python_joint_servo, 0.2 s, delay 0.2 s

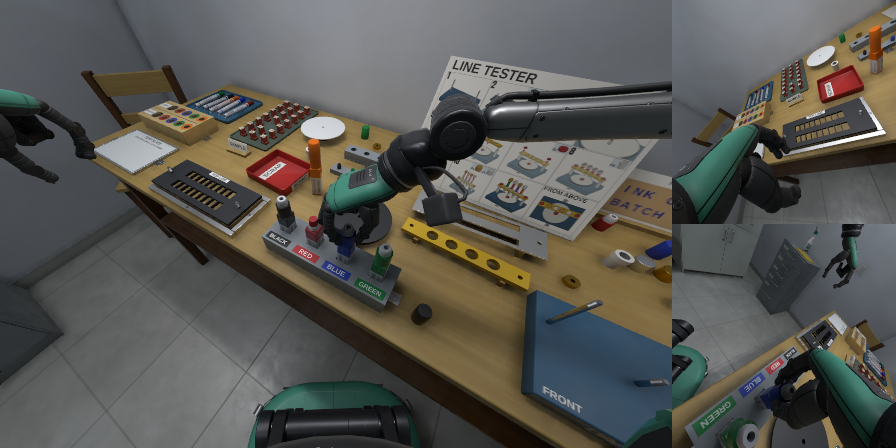R joints 126 51 -114 126 109 -42 -14, 393 -32 114, -1 0 -100, 18 98 -1, 19, tips 15 29 124, 24 62 125, 6 65 125, -10 41 57, -22 42 51. L joints 112 94 -84 109 92 -69 4, 485 424 206, 0 0 -100, -98 19 0, 47, tips 15 -16 124, 24 -77 125, 7 -78 126, -10 -40 66, -21 -39 60. Torso joints 189. Base. Camera 167 -3 428, 63 -2 -78, -3 -100 1
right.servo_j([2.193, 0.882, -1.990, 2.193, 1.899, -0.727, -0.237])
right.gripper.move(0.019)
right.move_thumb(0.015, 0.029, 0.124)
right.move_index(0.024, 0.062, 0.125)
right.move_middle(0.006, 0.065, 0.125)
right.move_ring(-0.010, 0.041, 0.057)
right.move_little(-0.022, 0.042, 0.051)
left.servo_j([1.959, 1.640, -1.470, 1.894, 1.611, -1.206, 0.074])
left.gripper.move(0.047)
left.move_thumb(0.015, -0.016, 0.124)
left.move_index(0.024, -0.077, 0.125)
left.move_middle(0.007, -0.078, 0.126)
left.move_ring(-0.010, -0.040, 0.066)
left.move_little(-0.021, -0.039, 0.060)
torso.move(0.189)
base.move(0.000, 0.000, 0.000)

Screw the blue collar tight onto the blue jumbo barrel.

right.servo_j([2.303, 0.845, -2.046, 2.381, 1.275, -0.818, 0.907])
right.gripper.move(0.004)
right.move_thumb(0.016, 0.042, 0.121)
right.move_index(0.023, 0.056, 0.124)
right.move_middle(0.006, 0.058, 0.123)
right.move_ring(-0.010, 0.042, 0.056)
right.move_little(-0.021, 0.042, 0.051)
left.servo_j([1.963, 1.638, -1.467, 1.893, 1.611, -1.211, 0.074])
left.move_thumb(0.016, -0.016, 0.124)
torso.move(0.188)
